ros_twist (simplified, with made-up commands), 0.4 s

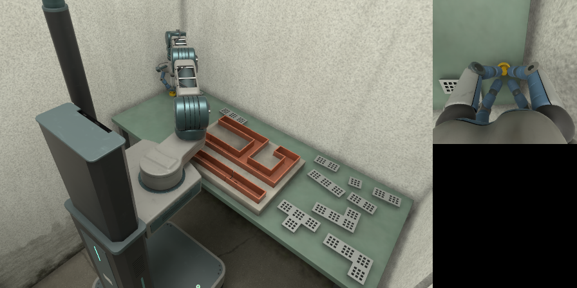R 571 459 54, 0 9 -100, 74 67 6, 22, tips 0 -20 157, 20 0 157, 0 21 157, -21 0 158. Base. Camera -384 -527 857, 61 43 -66, 62 -78 6

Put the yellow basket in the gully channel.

twist: {linear: {x: -0.001, y: -0.001, z: -0.043}, angular: {x: -0.01, y: 0.00, z: 0.00}}
gripper: {position: 0.023}
thumb: {thumb_x: 0.000, thumb_y: 0.000, thumb_z: 0.000}
index: {index_x: 0.000, index_y: 0.000, index_z: 0.000}
middle: {middle_x: 0.000, middle_y: 0.000, middle_z: 0.000}
ring: {ring_x: 0.000, ring_y: 0.000, ring_z: 0.000}
cmd_vel: {linear: {x: 0.000, y: 0.000}, angular: {z: 0.000}}
